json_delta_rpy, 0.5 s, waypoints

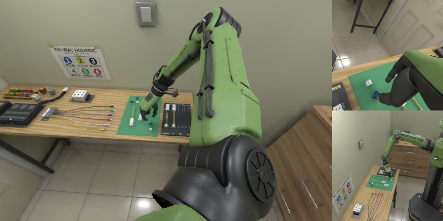R 422 -388 867, 0 0 -100, 41 91 0, 15, tips 15 26 125, 15 68 125, 6 43 75, -10 40 66. Head -55 48. Camera 95 -65 1421, 38 -55 -74, -82 -57 0

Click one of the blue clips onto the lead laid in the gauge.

{"arm": {"position": {"x": 0.9, "y": 0.1, "z": -51.5}, "rotation": {"roll": -0.1, "pitch": 0.0, "yaw": 0.0}, "thumb": {"thumb_x": 0.5, "thumb_y": -0.4, "thumb_z": 0.3}, "index": {"index_x": 0.2, "index_y": 0.2, "index_z": -0.4}, "middle": {"middle_x": -0.1, "middle_y": 0.8, "middle_z": -0.6}, "ring": {"ring_x": -0.1, "ring_y": 0.0, "ring_z": -0.3}}}
